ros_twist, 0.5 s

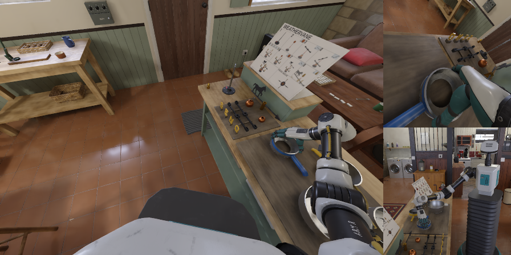R 511 -433 49, -3 -6 -100, 52 85 -7, 96, tips 16 -22 117, 21 118 116, 4 117 119, -13 112 119, -28 110 98. Base. Camera 84 7 677, 59 11 -80, 17 -99 -1

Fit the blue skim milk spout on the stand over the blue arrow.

twist: {linear: {x: -0.007, y: -0.037, z: 0.107}, angular: {x: 0.01, y: 0.00, z: -0.23}}
gripper: {position: 0.096}
thumb: {thumb_x: -0.003, thumb_y: 0.000, thumb_z: 0.000}
index: {index_x: 0.000, index_y: 0.000, index_z: 0.000}
middle: {middle_x: 0.000, middle_y: 0.000, middle_z: 0.003}
ring: {ring_x: 0.002, ring_y: -0.005, ring_z: 0.002}
little: {little_x: 0.000, little_y: 0.000, little_z: 0.000}
cmd_vel: {linear: {x: 0.000, y: 0.000}, angular: {z: 0.000}}
